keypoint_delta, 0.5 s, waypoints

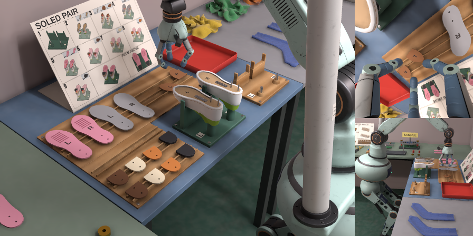R -13 731 1260, -1 100 1, -96 -1 29, 48, tips 0 -36 146, 26 15 146, -26 15 146. Base. Camera 849, 0 61 79, 100 -1 0

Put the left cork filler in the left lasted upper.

R490565509495499492510500506t500505500i502501500m498501500 B500500500
